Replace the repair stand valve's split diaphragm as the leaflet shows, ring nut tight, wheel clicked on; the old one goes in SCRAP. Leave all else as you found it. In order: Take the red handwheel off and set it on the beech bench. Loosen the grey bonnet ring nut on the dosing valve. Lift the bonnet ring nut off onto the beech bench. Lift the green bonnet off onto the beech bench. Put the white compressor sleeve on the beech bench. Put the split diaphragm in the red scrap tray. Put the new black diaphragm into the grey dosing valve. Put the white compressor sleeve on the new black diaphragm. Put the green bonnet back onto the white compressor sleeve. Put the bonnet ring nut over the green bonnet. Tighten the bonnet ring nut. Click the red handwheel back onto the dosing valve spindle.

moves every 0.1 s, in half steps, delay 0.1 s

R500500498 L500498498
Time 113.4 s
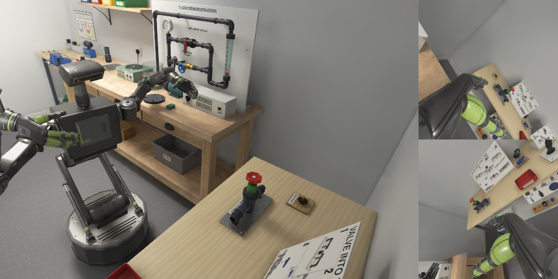C530 R389596431567516573564538433096t515488623i521606624m504606625r487607622l472604602e314651413 L476604556509509401404475489096t515512623i521394624m504394625r487393622l472396602e400632647

R500496498 L500496498
R500488498e500488500 L500486498e500488500
R500476498e500476500 L500474498e500474500
R500462498e500464500 L500464498e500462500
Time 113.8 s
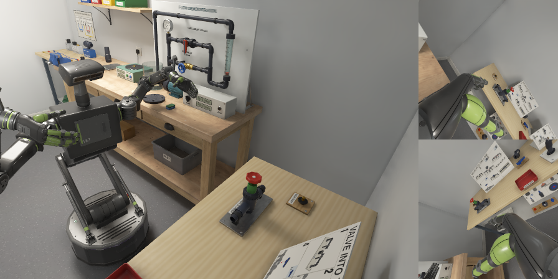C530 R389594431567516573564538433096t515488623i521606624m504606625r487607622l472604602e314650413 L476602556509509401404474489096t515512623i521394624m504394625r487393622l472396602e400631647

R500454498e500454500 L500454498e500456500
R500446498e502448499 L500444498e504452499
R500448498e502450499 L500448498e504454499
R500454498e500456500 L500454498e500456500
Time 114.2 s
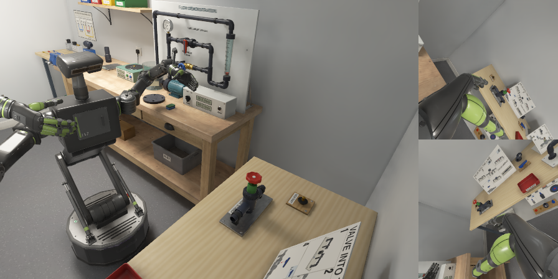C530 R389584431567516573564538433096t515488623i521606624m504606625r487607622l472604602e314641413 L476592556509509401404475489096t515512623i521394624m504394625r487393622l472396602e400622647

R500460498e500460500 L500458498e498458500
R499466498e500466500 L500464498e500464500
R499464498e500464500 L499464498e500466500
R500462500e500464500 L499464498e500466500
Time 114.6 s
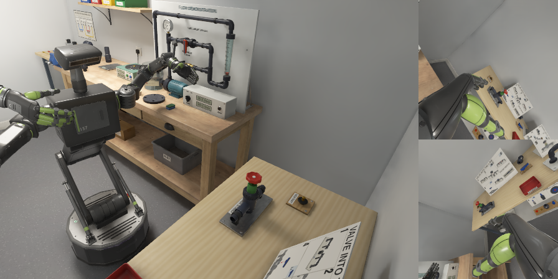C530 R388575431567516573564538433096t515488623i521606624m504606625r487607622l472604602e314632413 L476583556509509401404474489096t515512623i521394624m504394625r487393622l472396602e400613646

R500464498e500464500 L500464500e500464500
R500460498e500460500 L500458500e500460500
R500458498e500460500 L500458498e500458500
R500458498e500460500 L500458498e500458500
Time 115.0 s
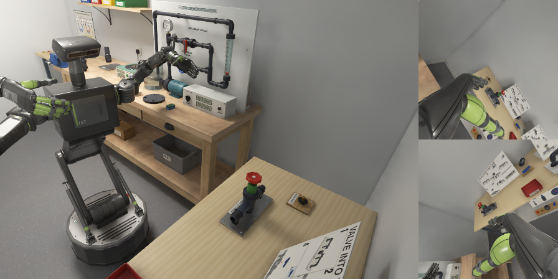C530 R389567431567516573564538433096t515488623i521606624m504606625r487607622l472604602e314623413 L476575556509509401404474489096t515512623i521394624m504394625r487393622l472396602e400605647

R500460500e498460500 L500460498e500460500
R498462500e498462500 L499460498e500462500
R499462498e500464500 L498462500e500464500
R499466498e498468500 L500466500e498464501
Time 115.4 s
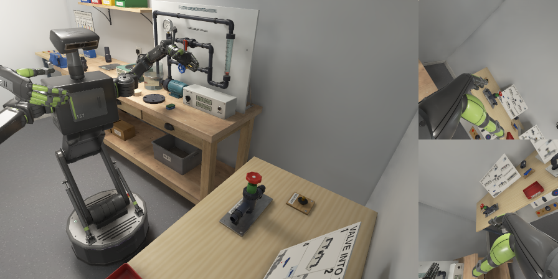C530 R389558431567516573564538433096t515488623i521606624m504606625r487607622l472604602e314614413 L476566556509509401404474489096t515512623i521394624m504394625r487393622l472396602e400596646

R500476500e496476501 L500476498e496468501
L499488498
hold
hold
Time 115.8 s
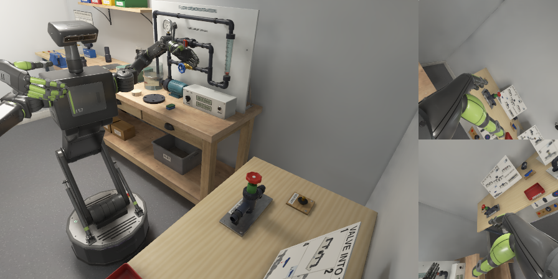C530 R389554431567516572564538433096t515488623i521606624m504606625r487607622l472604602e314609413 L476562556509510401404474489096t515512623i521394624m504394625r487393622l472396602e400590647

hold
hold
hold
B503501501
B510503502
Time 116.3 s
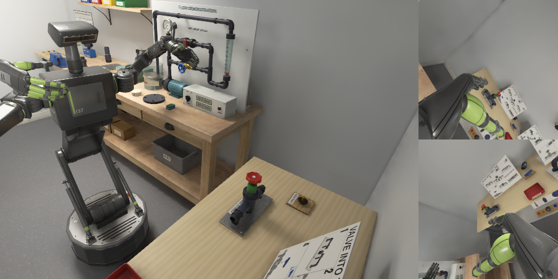C530 R389554431567516573564538433096t515488623i521606624m504606625r487607622l472604602e314609413 L476562556509509401404474489096t515512623i521394624m504394625r487393622l472396602e400590647

B518506503
B526508504
B534510505
R507500496 B542513507
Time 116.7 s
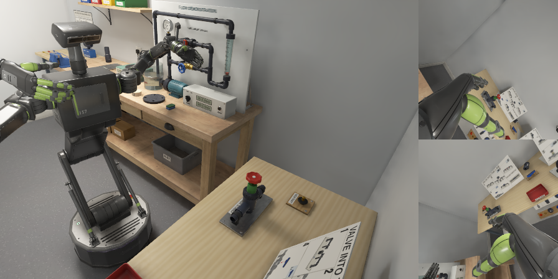C530 R397554427566516573564538433096t515488623i521606624m504606625r487607622l472604602e321609410 L483562553510509401404475488096t515512623i521394624m504394625r487393622l472396602e405590644

B547515508
B552516509
B556517509
B560519510
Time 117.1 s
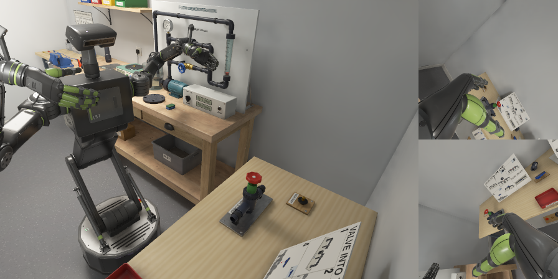C530 R420554418564516575566538435096t515488623i521606624m504606625r487607622l472604602e343609399 L502562546512509401404475486096t515512623i521394624m504394625r487393622l472396602e421590635

B563520510
B564520511
B564520511
B564520510
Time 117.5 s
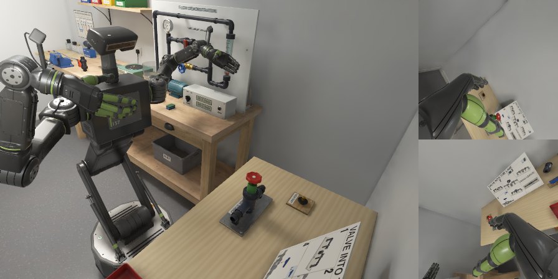C530 R450554406562516577568538437096t515488623i521606624m504606625r487607622l472604602e372609386 L528562537515509402405474483096t515512623i521394624m504394625r487393622l472396602e443590624

B562519510
B558518510
B554517509
B550516508
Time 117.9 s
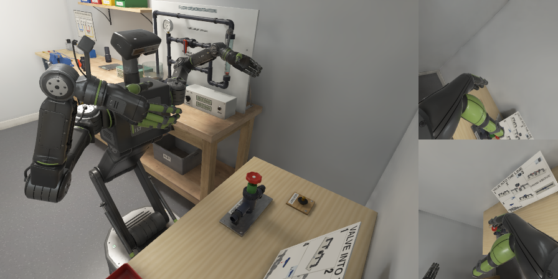C530 R478554396560516579570538439096t515488623i521606624m504606625r487607622l472604602e401609373 L553562529518510402406474480096t515512623i521394624m504394625r487393622l472396602e465590613

B544514507
B537511506
B530509505
B522507504
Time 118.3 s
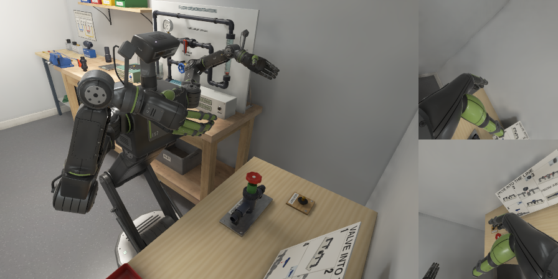C530 R498554390558516580571538441096t515488623i521606624m504606625r487607622l472604602e423609365 L570563525520509403406474478096t515512623i521394624m504394625r487393622l472396602e481590606

B514504503
B506502501
hold
hold
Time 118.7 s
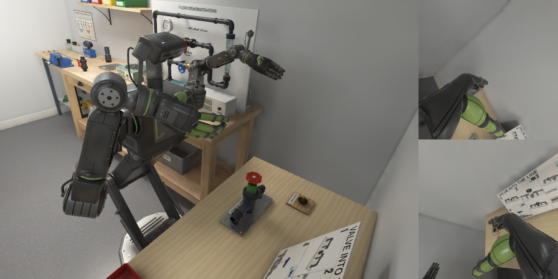C530 R503554389557516580572538441096t515488623i521606624m504606625r487607622l472604602e431609362 L574562524521509403406474477096t515512623i521394624m504394625r487393622l472396602e487591604

hold
hold
hold
hold
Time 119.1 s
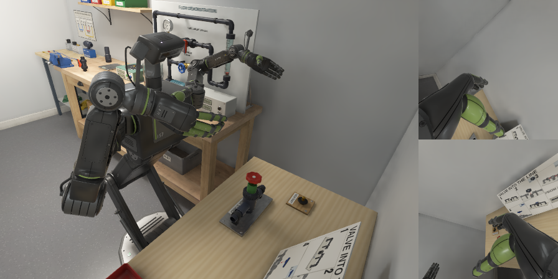C530 R503554389558516580571538441096t515488623i521606624m504606625r487607622l472604602e431609362 L574562524521509403406474477096t515512623i521394624m504394625r487393622l472396602e487590604

Ri501500500r500494501l500499500
Ri502500500m501500500r500467498l502482507
Rm502500500r502438474l505451500
Ri502500500m502500500r502444453l507437475
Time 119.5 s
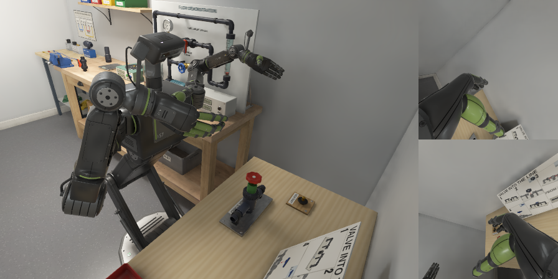C530 R503554389558516580572538441096t515488623i522605624m504606625r487586622l473594607e431609362 L574562524521509403406474477096t515512623i521394624m504394625r487393622l472396602e487590604

Rr503468451l505455455
Rr502492471l503483458
Rr500499490l500499479
Rl501500496
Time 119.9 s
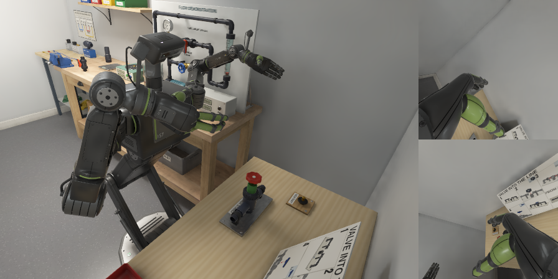C530 R503554389558516580571538441096t515488623i524605624m506606625r490539571l478538564e431609362 L574562524521509403406474477096t515512623i521394624m504394625r487393622l472396602e487590604

Rr500501496l501500497
R498498501502498500500r500500498l501500498
R496496507504496499500r500500498e496498499
R495494513509496498500r500500499l500501499e486500499
